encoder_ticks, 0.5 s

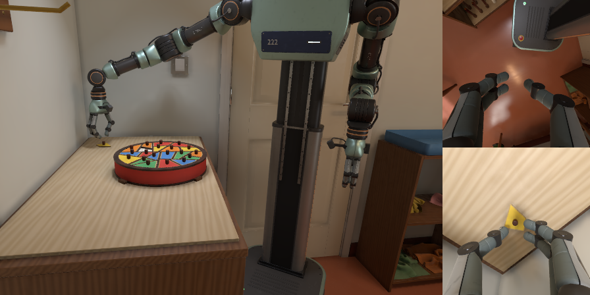R joints -8 66 46 78 -68 -35, 275 -748 64, 0 1 -100, 99 -15 0, 24, tips 0 -21 145, 12 20 147, -12 20 146. L joints -45 -2 130 -1 -85 1, 178 230 19, 0 0 -100, -100 -4 0, 25, tips 0 21 145, 12 -20 147, -12 -20 147. Torso joints 849. Base. Camera 1151 214 382, -87 -40 -29, -43 90 3
1960,2798,2576,2935,1271,1655,24,0,-21,145,12,20,147,-12,20,146,1539,2025,3524,2033,1082,2056,25,0,21,145,12,-20,147,-12,-20,147,849,0,0,2048

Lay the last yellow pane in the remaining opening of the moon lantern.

1956,2796,2574,2931,1278,1666,25,0,-22,145,12,20,147,-12,20,146,1539,2024,3524,2033,1082,2056,24,0,21,145,12,-20,147,-12,-21,147,849,0,0,2048
